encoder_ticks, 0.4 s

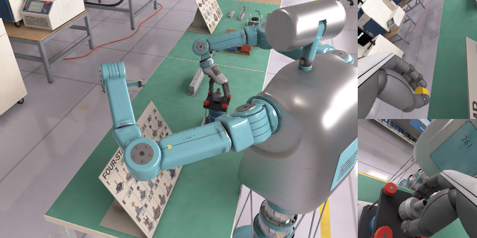R joints 100 10 -105 67 130 -100 -127, 431 -71 1004, -1 2 -100, -100 -2 1, 46, tips 15 16 124, 24 77 125, 6 77 126. L joints 68 69 -40 100 81 -78 5, 511 383 1117, 0 0 -100, -94 34 0, 13, tips 15 -31 124, 24 -57 125, 6 -61 125. Torso joints 338. Base. Camera -310 844 1783, 58 -54 -62, -68 -74 0
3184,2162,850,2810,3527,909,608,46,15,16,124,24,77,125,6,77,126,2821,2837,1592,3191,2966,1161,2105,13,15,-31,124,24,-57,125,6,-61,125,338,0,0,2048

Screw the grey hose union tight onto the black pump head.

3191,2124,834,2791,3497,866,515,45,15,16,124,24,77,125,6,76,125,2819,2838,1592,3190,2967,1164,2104,0,15,-43,121,24,-53,124,6,-52,122,339,0,0,2048
